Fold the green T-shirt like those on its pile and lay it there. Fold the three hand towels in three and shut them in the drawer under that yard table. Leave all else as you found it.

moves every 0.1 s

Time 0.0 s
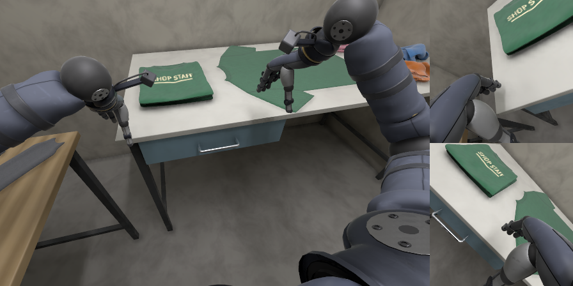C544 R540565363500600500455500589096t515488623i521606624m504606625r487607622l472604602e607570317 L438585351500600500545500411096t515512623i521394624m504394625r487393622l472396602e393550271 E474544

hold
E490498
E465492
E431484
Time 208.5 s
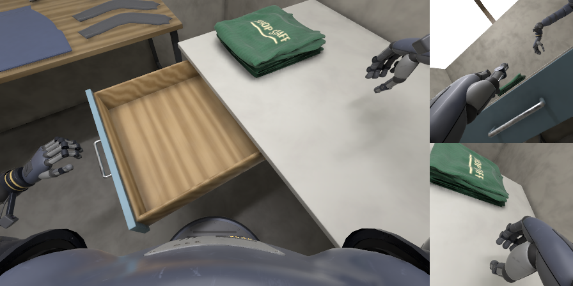C560 R601581342500600509500491600030t515525624i521569625m504570625r488570621l472572609e640548244 L404626307574551544456586475000t564404580i523420604m505416611r486422606l469432591e363558242 E500560

R500485500e500484500 L500485500e500485501
R500481500e500481500 L500480500e500481500
R500476500e500479501 L500477499e500477499
R500474500e500479501 L500474500e500475499
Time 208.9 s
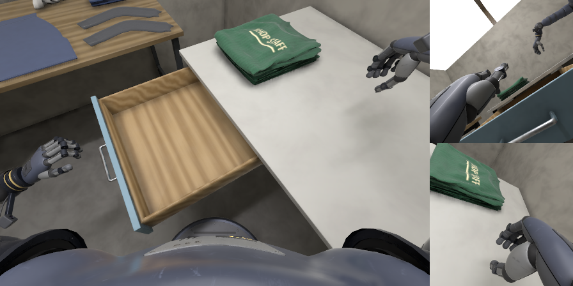C560 R601580342500600509500491600030t515525624i521569625m504570625r488570621l472572609e640549244 L404625307574551544456586475000t564404580i523420604m505416611r486422606l469432591e363558242 E500560

R500476500e500479501 L500475500e500476499
R500479500e500479500 L500478500e500479500
R500480500e500479500 L500480500e500480501
R500479500e500479500 L500480500e500480501
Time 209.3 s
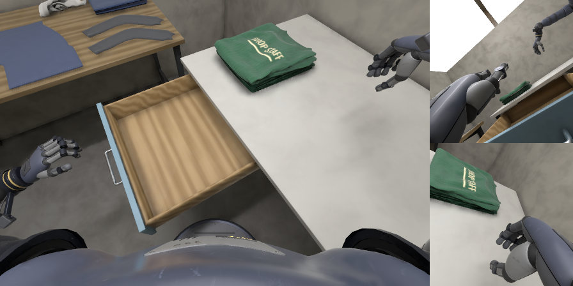C560 R601579342500600509500491600030t515525624i521569625m504570625r488570621l472572609e640549244 L404624307574551544456586475000t564404580i523420604m505416611r486422606l469432591e363557242 E500560

R500479500e500479500 L500479500e500480500
R500479500e500479500 L500479500e500479500
R500480500e500479500 L500480500e500480501
R500480500e500479500 L500479500e500480500
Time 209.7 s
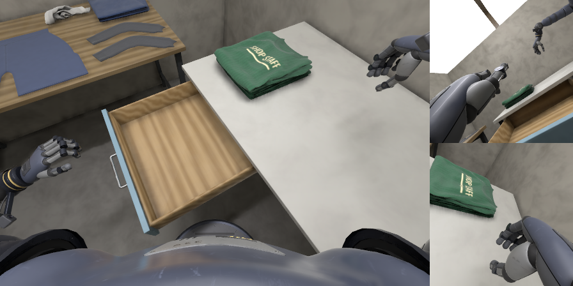C560 R601579342500600509500491600030t515525624i521569625m504570625r488570621l472572609e640549244 L404624307574551544456586475000t564404580i523420604m505416611r486422606l469432591e363557242 E500560

R500479500e500479500 L500479500e500480500
R500479500e500479500 L500479500e500479500
R500479500e500479500 L500479500e500480501
R500479500e500479500 L500479500e500479500
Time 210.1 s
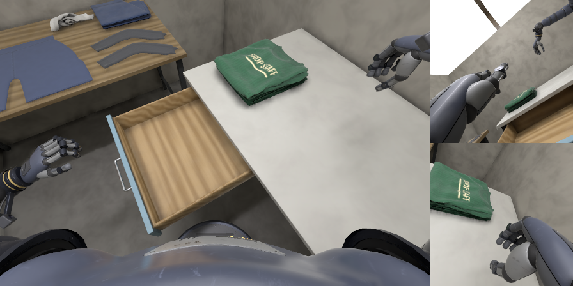C560 R601579342500600509500491600030t515525624i521569625m504570625r488570621l472572609e640549244 L404624307574551544456586475000t564404580i523420604m505416611r486422606l469432591e363557242 E500560

R500480500e500479499 L500480500e500480500
R500480500e500479499 L500481500e500481500
R500479499e500479499 L500480500e500480501
R500479500e500480500 L500479499e500479500
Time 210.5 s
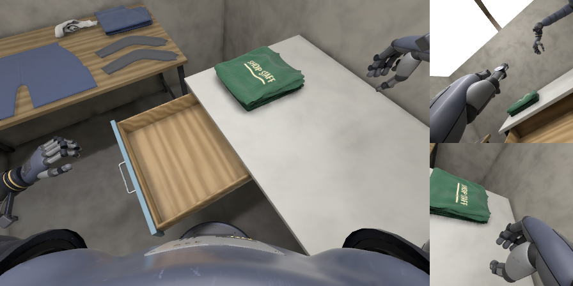C560 R601579342500600509500491600030t515525624i521569625m504570625r488570621l472572609e640548244 L404624307574551544456586475000t564404580i523420604m505416611r486422606l469432591e363558242 E500560

R500480500e500480500 L500479500e500480500
R500483500e500479499 L500483500e500483501
R500488500e500481498 L500487501e501487502
R500493500e500488499 L500493500e500493501
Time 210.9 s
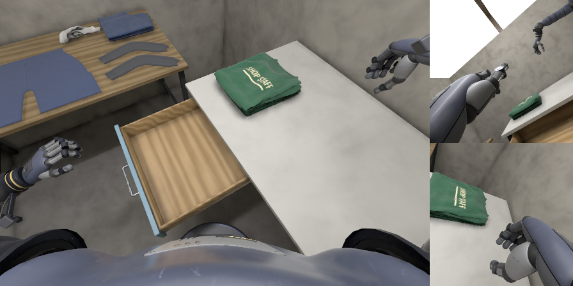C560 R601581342500600509500491600030t515525624i521569625m504570625r488570621l472572609e640548244 L404626308574551544456586475000t564404580i523420604m505416611r486422606l469432591e363558242 E500560

Le500498501
hold
hold
hold
Lt501501500i500499501
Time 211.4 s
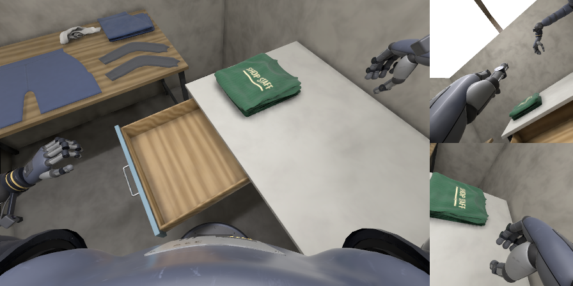C560 R601581342500600509500491600030t515525624i521569625m504570625r488570621l472572609e640547244 L404626307574551544456586475000t564404580i523420604m505416611r486422606l469432591e363558243 E500560

Lt509514509i500496509m500499502r500499501
Lt510543528i499487518m500496506r501496505l500497504
Lt489573541i499478517m500485512r501485512l501486512
Lt449590535i499482510m500484511r501480513l503473513
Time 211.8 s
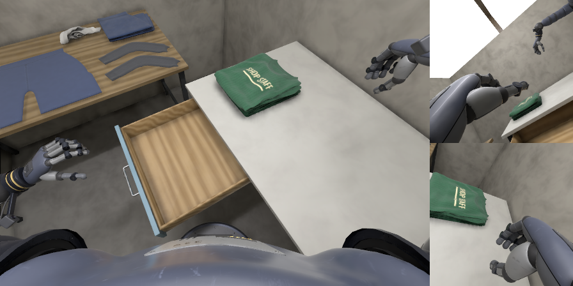C560 R601581342500600509500491600030t515525624i521569625m504570625r488570621l472572609e640547244 L404626307574551544456586475040t568458615i522400624m505405621r487411615l469422600e363558242 E500560

Lt448567518i499493503m499484507r500477509l503469506
Lt463536503i499499501r500486504
Lt487516497i500498500l501493499
Lt491506498i500497499
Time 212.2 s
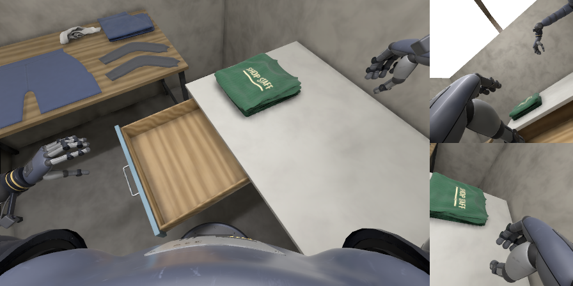C560 R601581342500600509500491600030t515525624i521569625m504570625r488570621l472572609e640547244 L404626307574551544456586475096t521510624i521395624m504394625r487393622l471397603e363558243 E500560

hold
Ll500498499
L501500502l500498499
L502500506500499501500
